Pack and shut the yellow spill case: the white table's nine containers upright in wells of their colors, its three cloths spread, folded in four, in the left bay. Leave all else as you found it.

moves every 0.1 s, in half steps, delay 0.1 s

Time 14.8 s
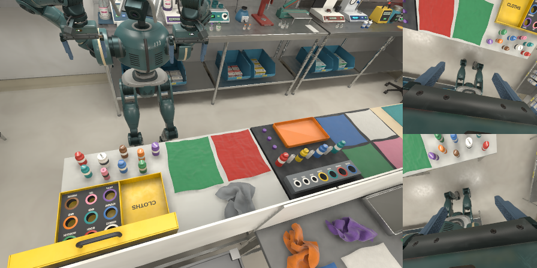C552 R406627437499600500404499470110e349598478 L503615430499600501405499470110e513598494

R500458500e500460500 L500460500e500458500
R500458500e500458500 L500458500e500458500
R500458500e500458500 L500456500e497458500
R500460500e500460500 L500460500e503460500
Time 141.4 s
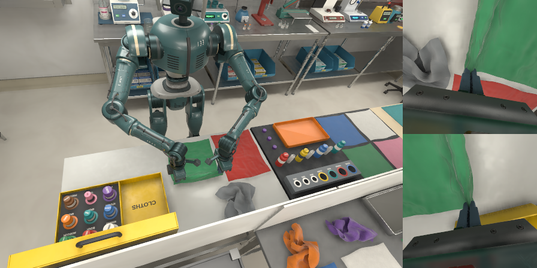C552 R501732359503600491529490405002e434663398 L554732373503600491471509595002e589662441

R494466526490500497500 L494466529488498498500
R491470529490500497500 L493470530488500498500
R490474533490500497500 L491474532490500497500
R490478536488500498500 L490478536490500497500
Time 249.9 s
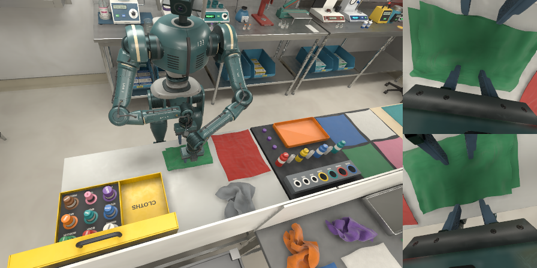C552 R508735418504599486404500471042e433683411 L517741392496599513596500529042e571662434

hold
L502504501
L500504500
L500504497
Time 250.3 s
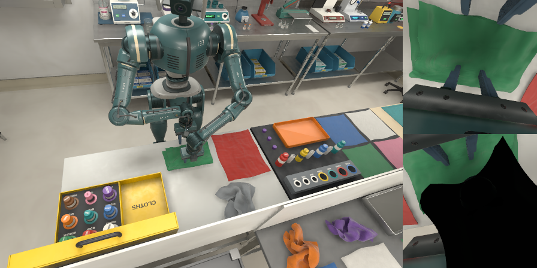C552 R508735418504599486404500471042e433683411 L517741392496599513596500529042e571663434

L499504492
L499504489
L499504489
L500504487
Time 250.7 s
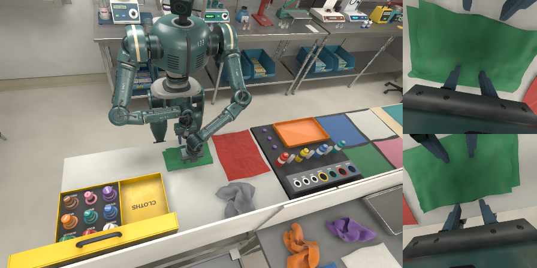C552 R508735418504599486404500471042e433683411 L517742391496599513596500529042e569663434

L502504486
L500504487500500500500
L500504487
L501504490
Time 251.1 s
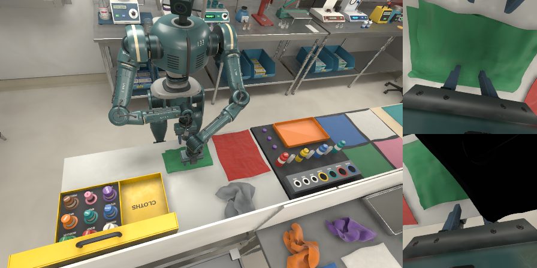C552 R508735418504599486404500471042e433683411 L517742389496599513596500529042e567663433

hold
hold
hold
R501502496500500500530 L501502498
R502506491503500500500 L501498498500500500530
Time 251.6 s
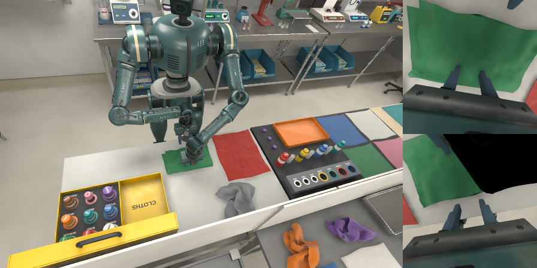C552 R508735418504599486404500471042e433683411 L516742387496599512596500529042e566663433

R503508484504500501500 L501490498
R504508480506502502500 L501486498498500499500
R504508480507502501500 L504486493495500496500
R503510481507500501500 L505490488493500496500
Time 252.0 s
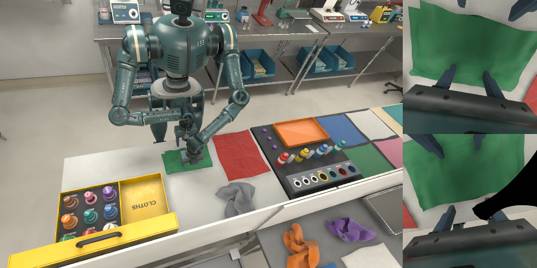C552 R509737415503599489404500471072e433682410 L517740387496599512596500529066e567662433

R501508483504500501500 L503494487491498498500
R502504488503500503500 L503498490
L501500496498500499500
hold
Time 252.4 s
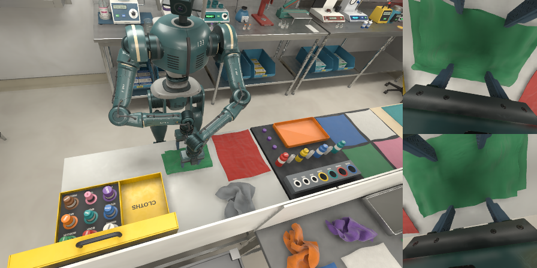C552 R510738411502600493404500471072e434682410 L518739385498600507595500530072e568661432

hold
hold
R500510500 L498508499499500502500
R497518500501498498500 L498512499
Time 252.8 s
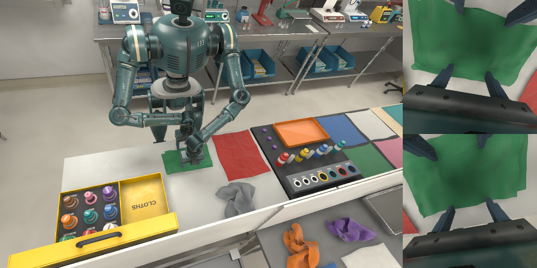C552 R510738411502600493404500471072e434682410 L517739384498600507595499530072e567661432

R497514500 L498510499
hold
hold
hold
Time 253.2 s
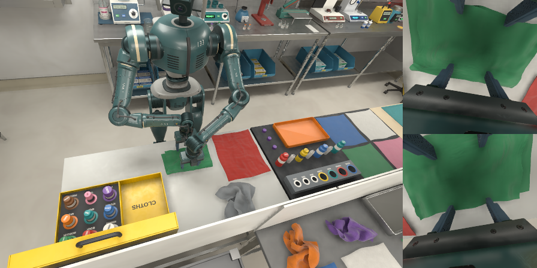C552 R509741411502600494404500470072e433683410 L517741384498600507595500530072e567662432

R502502501 L500502500
R500506500 L500506500
R500508500 L500508500
R500508500 L500510500
R500508500 L499510502
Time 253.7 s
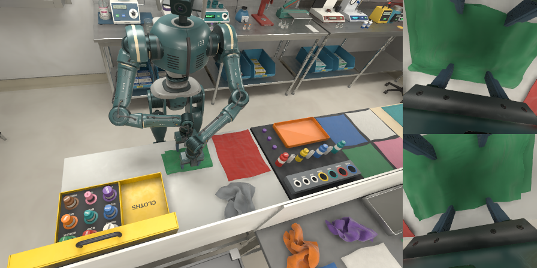C552 R509742411502600494404500470072e433683411 L517742384498600507596500530072e566662433

R500510500 L500510503
R500512500
R500510500
L502510501501502498500
hold
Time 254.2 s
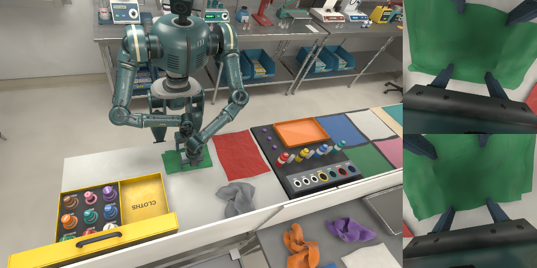C552 R509742411503600493404500470072e433683411 L517742384497600506595501530072e566663433

R500508500 L500510503
L500510503501500498500
hold
hold
R500508500500500500492 L500510503501500498492
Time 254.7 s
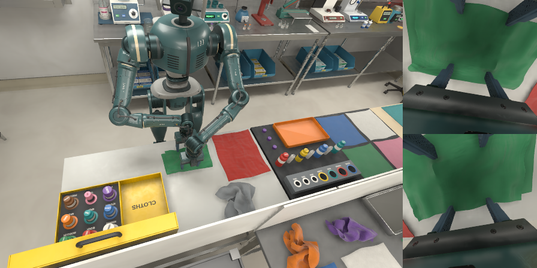C552 R509742411502600493404500470072e433683411 L517742384497600505596501529072e567663433

hold
hold
hold
R498510499500500500496 L503510503503500500496
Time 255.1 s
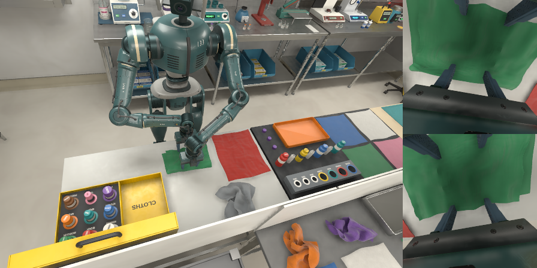C552 R510742411503600493405501470065e433683411 L517742384497600505596501529064e567663433

hold
hold
hold
R497508500502502501494 L503510503501500498494
hold
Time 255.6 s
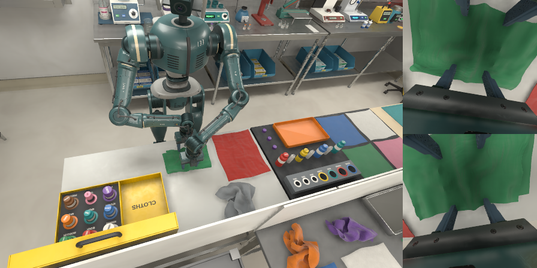C552 R510742411503600493405501470061e433683411 L517742384497600505596501529061e567663433

hold
R498510499
R498510499500500500495 L504510501501500498495
hold
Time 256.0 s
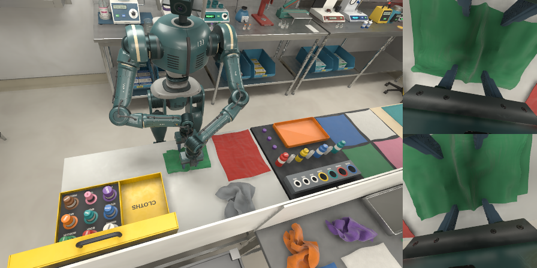C552 R510742411503600493404501471051e433683411 L517742384497600505596501529051e567663433

hold
hold
R497508500502500501494 L502510501501500498494
hold
R498510499
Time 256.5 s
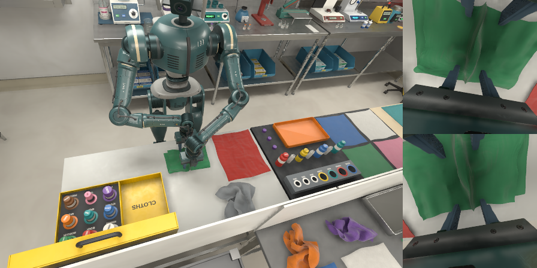C552 R509742411503600493404501471045e433683411 L517742384497600505596501529045e567663433

R500510500500500500500
R497510500500500500495 L504510501503500500495
hold
R497510500
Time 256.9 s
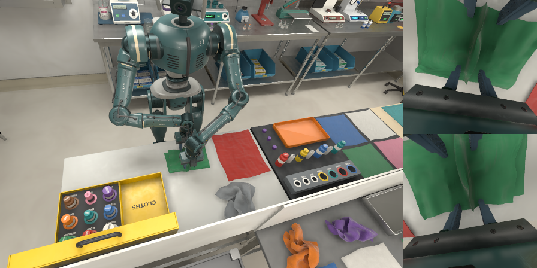C552 R510742411503600493404501471040e433683411 L517742384497600505596501529040e566663433

hold
R497510500502500501494 L503512503501500498495
hold
L503510503
hold
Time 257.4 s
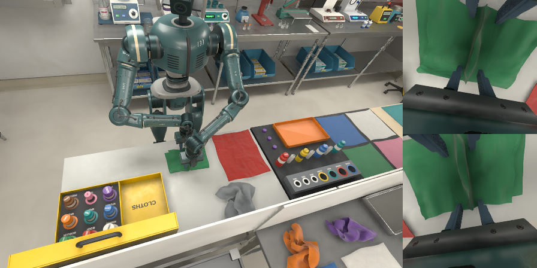C552 R509742411503600493404501471035e433683411 L517742384497600506596501529035e566663433

R500508500500500500495 L503510503501498498494
hold
L504510501501500498500
R497510500
R497510500502500501494 L503510503501500498494
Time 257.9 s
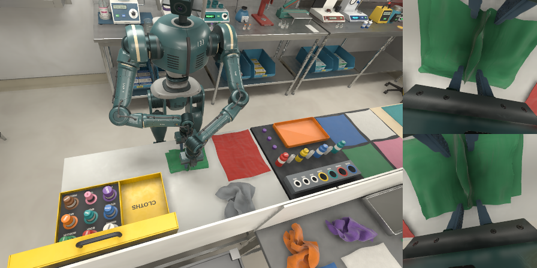C552 R510742411503600493404501471030e433683411 L517742384497600505596501529030e566663433

hold
hold
hold
R500508500500500500494 L503510500503500500494
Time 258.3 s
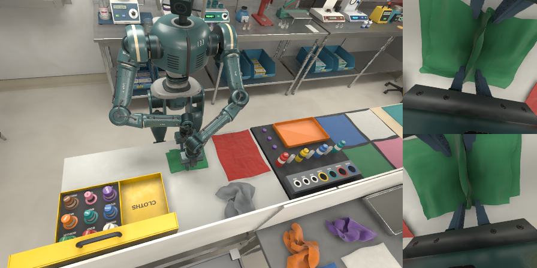C552 R509742411503600493404500470025e433683411 L517742384498600505596501529024e566663433

hold
R497510500
hold
R497510500502500501495 L503510503501500498494
hold
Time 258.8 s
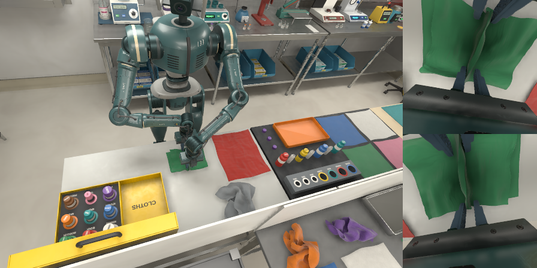C552 R510742411503600493404501470019e433683411 L517742384497600506596501529019e566663433

hold
hold
R499510502502500501495 L502510501500500500495
hold
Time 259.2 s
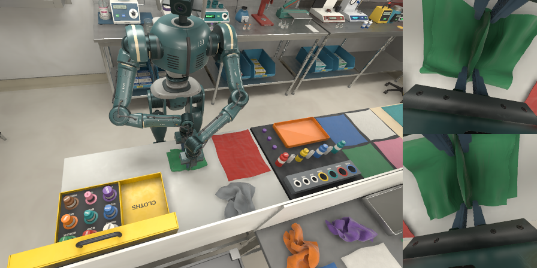C552 R509742411503600493404500470015e433683411 L517742384498600506596500529014e566663433

hold
R499508502
R499508502500500500496 L502510501503500500496
R499510502
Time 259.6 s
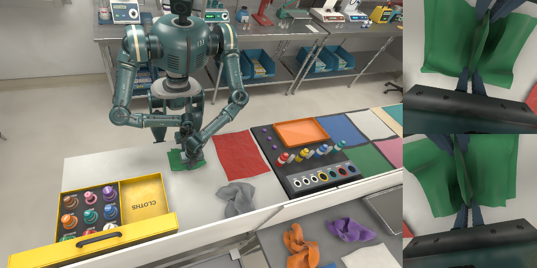C552 R509742411502600493404500470011e434683411 L517742384498600505596501529010e566663433

L504510501501500498504
R501500498500500500500 L501500498500500500500
hold
R500502500 L498502499
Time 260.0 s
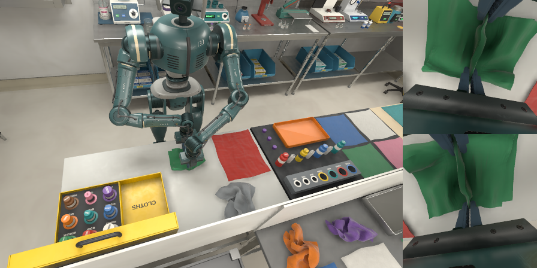C552 R509742411503600492404500470005e433683411 L517742384498600506596500529006e566663433

hold
L500502500
R500502500
L500502500500500500495
R500504500 L500504500
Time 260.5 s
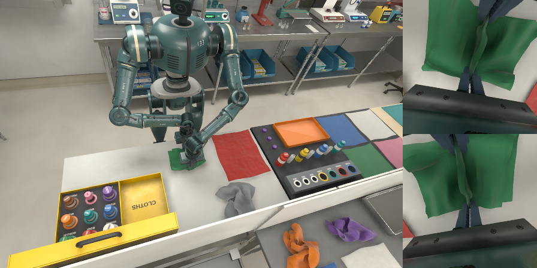C552 R510742411503600492404500470005e433683411 L517742384498600506596501529006e566663433

hold
R500506500 L500506500
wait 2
L500508500
hold
R500508500 L502506501
hold
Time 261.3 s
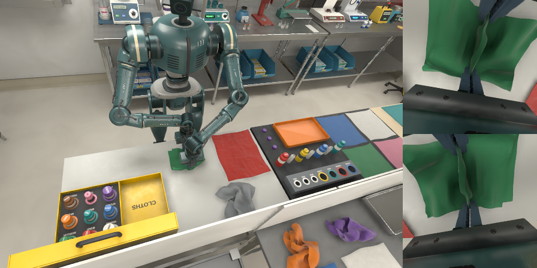C552 R510742411503600492404500470005e433683411 L517742384498600506596501529003e566663433

R500506500
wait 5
L500508500
hold
L502506501
hold
hold
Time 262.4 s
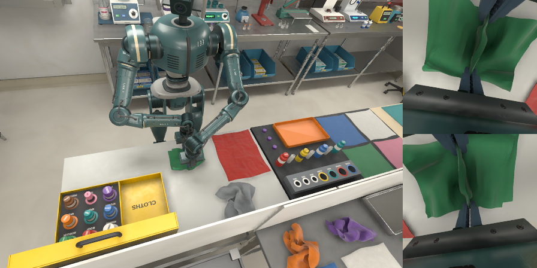C552 R510742411503600492404500470005e434683411 L517742384498600506596501529003e566663433

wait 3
L500508500
hold
L502506501
hold
hold
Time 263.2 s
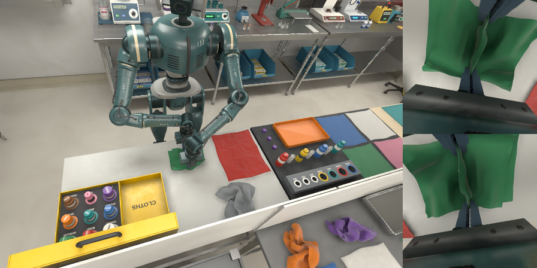C552 R510742411503600492404500470005e434683411 L517742384498600506596501529003e566663433

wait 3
L500508500
hold
hold
L502506501
hold
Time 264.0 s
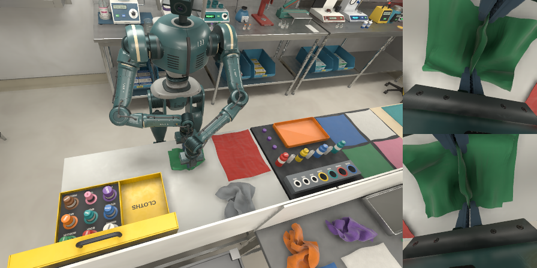C552 R510742411503600492404500470005e434683411 L517742384498600506596501529003e566663433

hold
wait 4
L500508500
hold
L502506501
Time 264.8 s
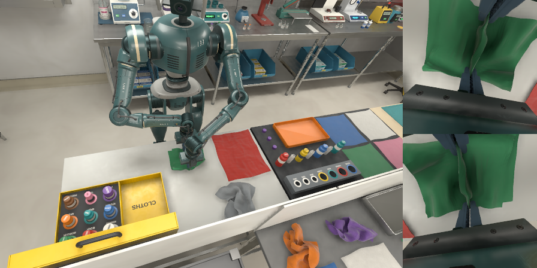C552 R510742411503600492404500470005e434683411 L517742384498600506596501529003e566663433

hold
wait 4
L500508500
hold
L502506501
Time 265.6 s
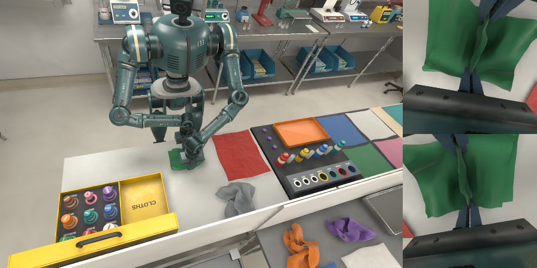C552 R510742411503600492404500470005e434683411 L517742384498600506596501529003e566663433

hold
hold
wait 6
R500500500
hold
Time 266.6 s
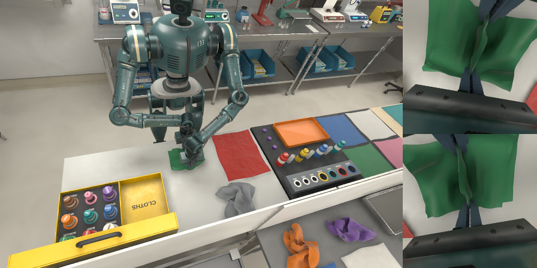C552 R510742411503600492404500470005e434683411 L517742384498600506596501529003e566663433

R501502498
hold
hold
hold
R500500500
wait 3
R500502500500500500504
hold
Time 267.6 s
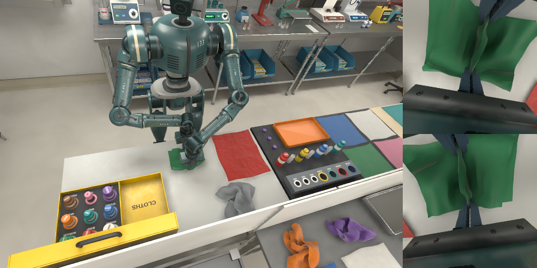C552 R510742411503600492404500470005e434683411 L517742384498600506596501529003e566663433

R500502500500500500495
hold
hold
hold
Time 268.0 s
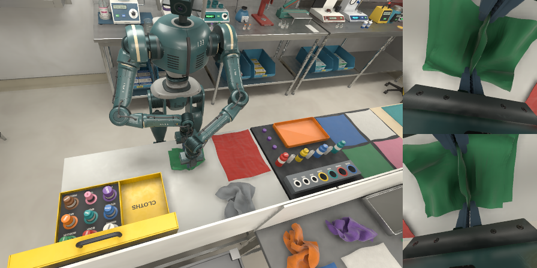C552 R510742411503600492404500470004e434683411 L517742384498600506596501529003e566663433

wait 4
R500498500 L500500500
R498494499 L500494500
R498486499 L500484500
R500478500 L502476501
R500474500 L500474500
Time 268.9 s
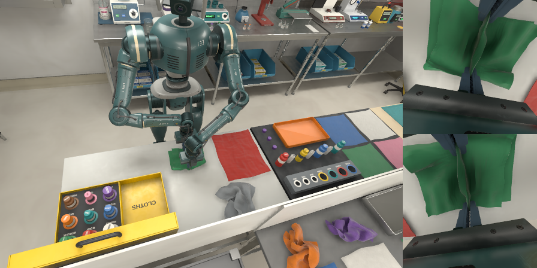C552 R509740411503600492404500470004e433683411 L517740384498600506596500529003e567662433

R500472500 L501474498
R498472499 L501474498
R501476498 L500474500
R501482498 L500480500
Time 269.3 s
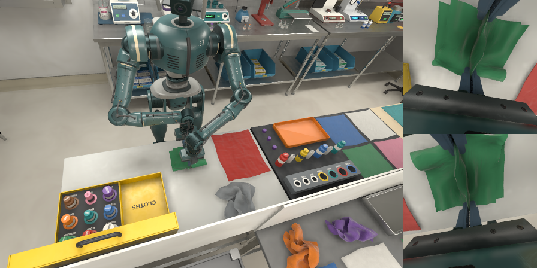C552 R509734411503600492404500470004e433681409 L517735384498600506596500529003e569660432

R500488500 L500488500
R500494500 L500494500
hold
hold
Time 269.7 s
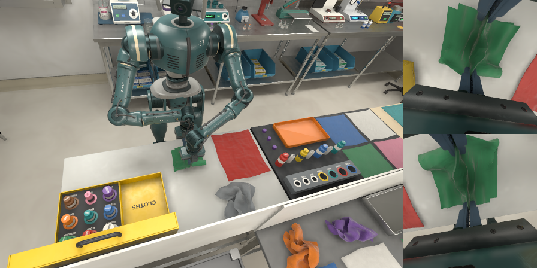C552 R509731411503600492404500470004e433681409 L517732384498600506596501529003e570658432

hold
R497480500500496500500 L502482501500496500500
R496462499500490500500 L504462501500492500500
R496454499500488500500 L506454502500488500500
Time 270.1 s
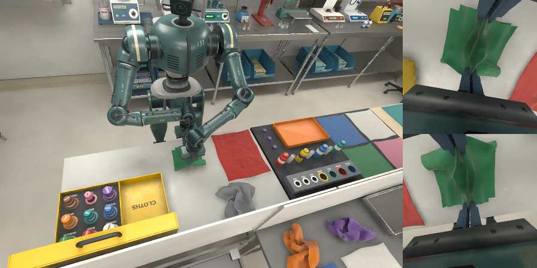C552 R509730411503600492405500469004e433680408 L517730384497600506595501530003e570658432

R496454499502490501500 L506454502500488500500
R494454498502490501500 L506456502500490500500
R494458498500488500500 L506458502500488500500
R494472498500482500500 L509470505501482498500e516480500
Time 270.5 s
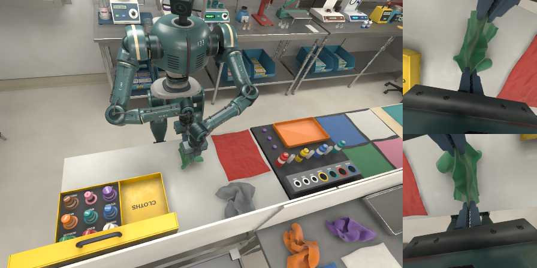C552 R508719411503600493408500461004e433676405 L518719385497600505592501538003e574654431

R493486499500476500500 L514486509501476498500
R493492496500474500500e488482490 L514494509500474500500
R493494496500472500500 L515494510500472500500
R493494496502472501500 L515492510500472500500
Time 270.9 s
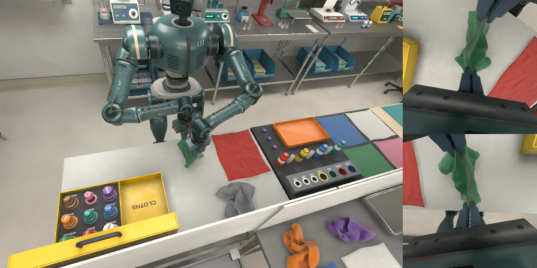C552 R507715410505600493416500445004e431673403 L521715386496600505584501554003e578651432

R494494495500472500500 L514494512500474500500
R494492495500474500500 L514494512500474500500
R494494495500474500500 L514494512498472499500
R495494493500472500500 L512492510498472499500
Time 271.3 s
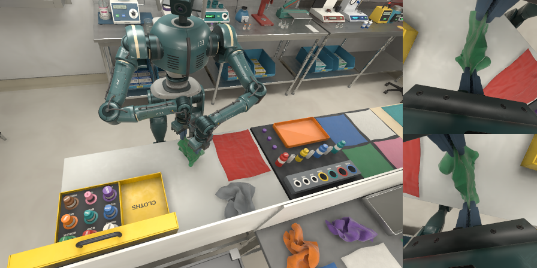C552 R505714409506600494427500431004e429670402 L524714389495600505573501568003e583651434

R495492493500472500500 L511494512500472500500
R495492493500472500500 L512494513500472500500
R494494492500472500500 L512494513500472500500
R495496490500472500500 L511494515500472500500
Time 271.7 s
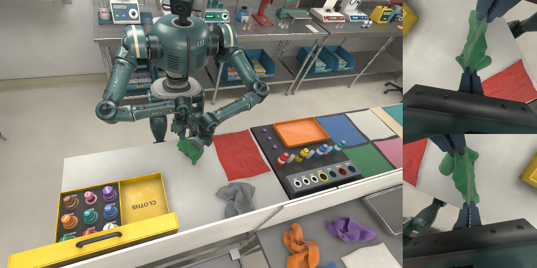C552 R504712407507600496446500416004e427667401 L527712392494600503555501584003e587651436

R496496492500470500500 L510496516501470498500e516494509
R496498492502468501500 L509498518501470498500
R496500489502468501500 L509498518500468500500
R498500487501468498500 L509500521500466500500
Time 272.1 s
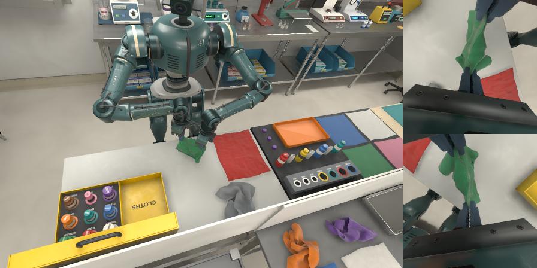C552 R503711406507600498466500406004e425665400 L528712395494600502535500594003e591651438

R498500490501466498500 L507500519498466499500
R498500490500466500500 L504500519498466499500
R499500489500466500500 L504500519500466500500
R502500488500466500500 L504500519500468500500
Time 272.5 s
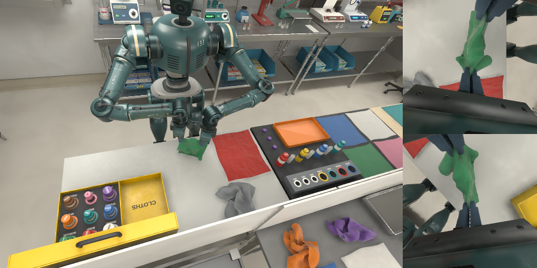C552 R503711403508600500491501400004e424663400 L530712399494600500510501599003e595652441

R502500488500466500500 L503500521500468500500
R502500488500468500500 L503500521500466500500
R503500490500468500500 L502500520500466500500
R506500490500466500500 L499500520500466500500
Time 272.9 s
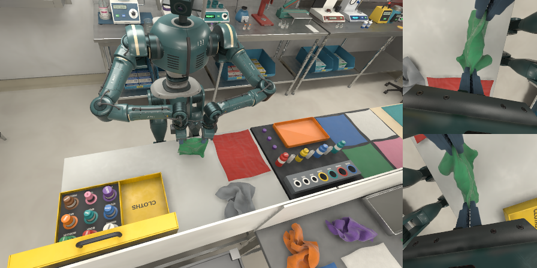C552 R503711401508600502515501401004e424661399 L530711404494600498485501599003e597654444

R506500490500468500500 L499500517500468500500
R504500493500480500500 L499500510500480500500
hold
hold
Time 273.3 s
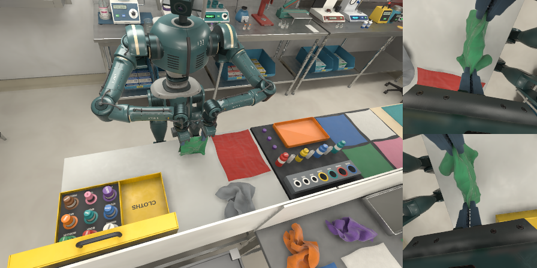C552 R504711399507600504533501406004e425660398 L530712407494600497467500594003e599655445

hold
hold
hold
hold
hold
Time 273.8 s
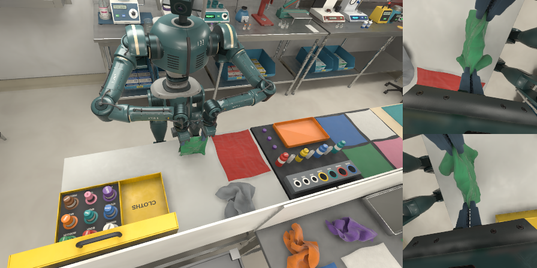C552 R504711399507600503533501406004e425660398 L530712407494600498467500595003e599655445

hold
hold
hold
hold
B500497500
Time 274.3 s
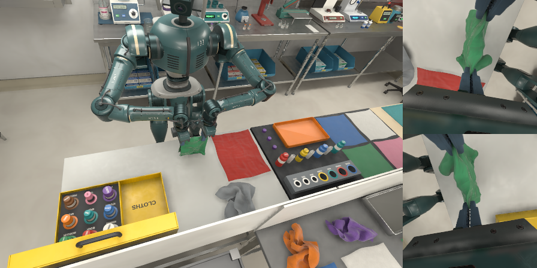C552 R504711399507600503533501406004e425660398 L530712407494600498468500595003e599655445

B500492500
B501488500
B501484500
B502480499
